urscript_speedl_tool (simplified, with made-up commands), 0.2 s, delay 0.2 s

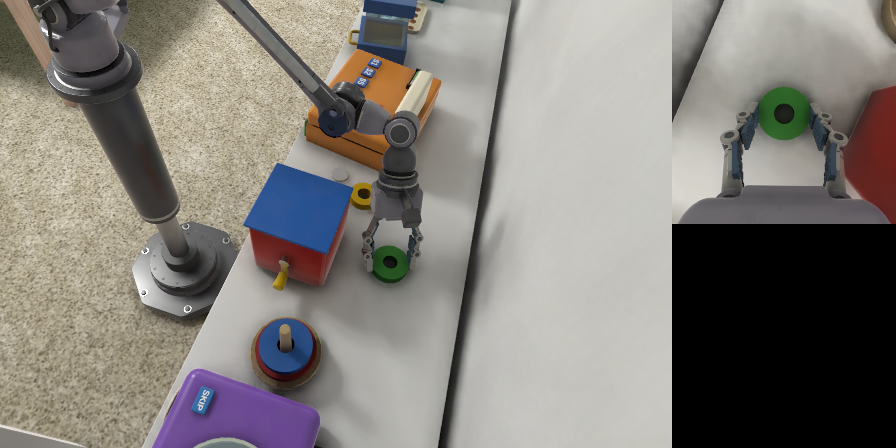R 152 685 359, 5 87 -50, -100 0 -9, 63. Camera 1485, 7 84 53, 100 -8 0

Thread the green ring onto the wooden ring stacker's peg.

speedl(in_tool([0.060, -0.001, -0.103, 0.00, 0.00, 0.00]), a=5)
rq_move(128)
